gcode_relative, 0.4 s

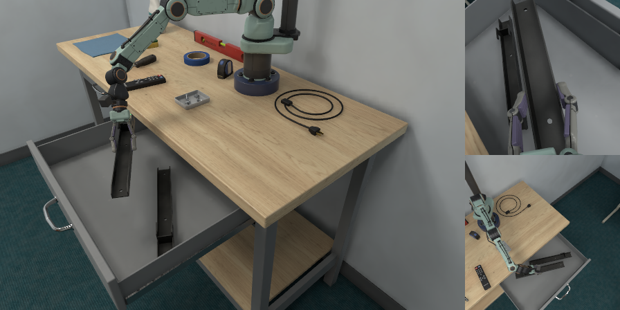R 420 -361 878, 60 17 -79, 28 -96 0, 41. Camera 1168 29 1435, -79 -8 -60, -10 100 -1

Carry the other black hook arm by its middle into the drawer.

G91 G1 X-7.4 Y6.3 Z-77.5 A0.2 B0.1 C-0.2 S30.8
